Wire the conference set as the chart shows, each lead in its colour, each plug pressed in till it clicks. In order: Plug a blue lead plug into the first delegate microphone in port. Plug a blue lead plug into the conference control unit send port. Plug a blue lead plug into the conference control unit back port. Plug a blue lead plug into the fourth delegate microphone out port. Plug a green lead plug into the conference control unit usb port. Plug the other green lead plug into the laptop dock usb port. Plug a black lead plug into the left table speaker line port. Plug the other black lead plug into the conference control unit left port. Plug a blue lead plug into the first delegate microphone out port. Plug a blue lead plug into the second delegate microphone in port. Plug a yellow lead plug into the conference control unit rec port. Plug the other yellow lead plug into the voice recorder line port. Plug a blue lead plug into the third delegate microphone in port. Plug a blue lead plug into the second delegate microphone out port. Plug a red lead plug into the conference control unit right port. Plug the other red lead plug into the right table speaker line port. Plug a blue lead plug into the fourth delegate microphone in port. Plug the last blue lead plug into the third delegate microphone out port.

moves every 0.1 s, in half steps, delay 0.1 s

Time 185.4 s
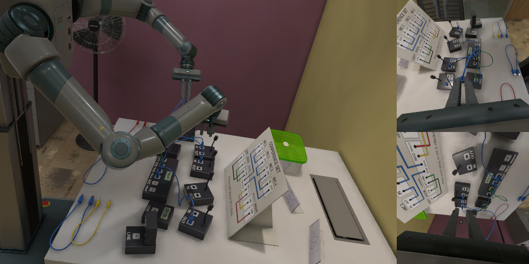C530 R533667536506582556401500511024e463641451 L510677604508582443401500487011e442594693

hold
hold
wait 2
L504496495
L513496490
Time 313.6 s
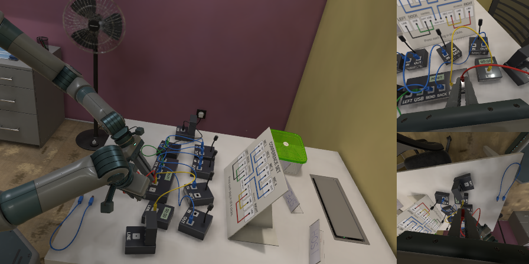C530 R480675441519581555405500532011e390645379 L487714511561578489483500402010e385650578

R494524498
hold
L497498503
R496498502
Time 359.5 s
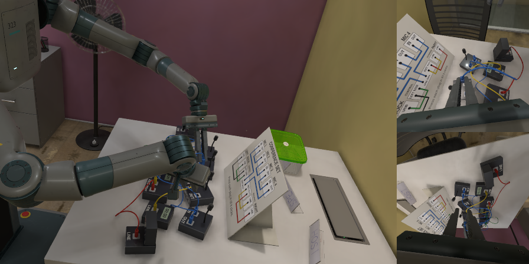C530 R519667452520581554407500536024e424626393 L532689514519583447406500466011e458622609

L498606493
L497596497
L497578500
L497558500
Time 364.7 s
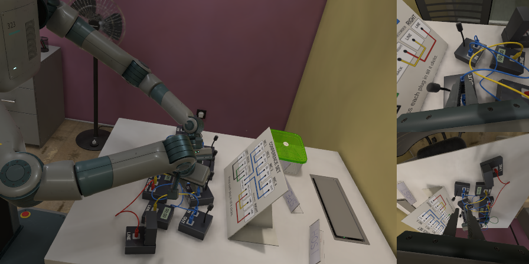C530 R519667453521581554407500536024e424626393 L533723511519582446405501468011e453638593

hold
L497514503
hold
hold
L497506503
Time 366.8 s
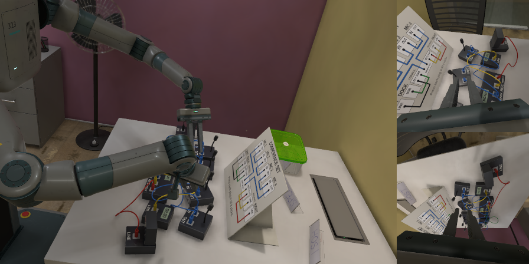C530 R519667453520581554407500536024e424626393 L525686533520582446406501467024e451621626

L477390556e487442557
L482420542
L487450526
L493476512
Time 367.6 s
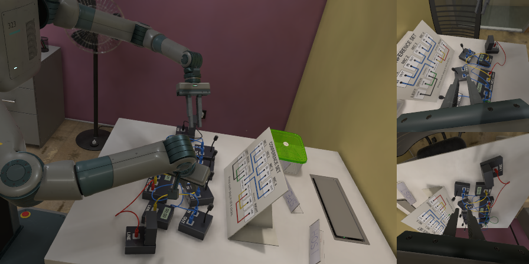C530 R519667453520581554407500536024e424626393 L522667543519582446405500468024e448610639

hold
hold
hold
hold
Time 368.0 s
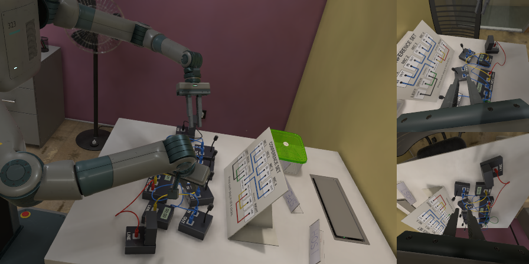C530 R519667453521581554407500536024e424626393 L522666543519582446405500468024e448610639

hold
hold
hold
hold
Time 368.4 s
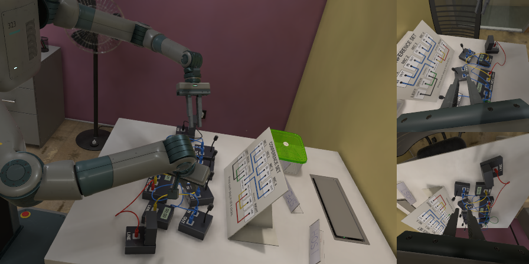C530 R519667453521581554407500536024e424626393 L522667543519582446405500468024e448610639

done
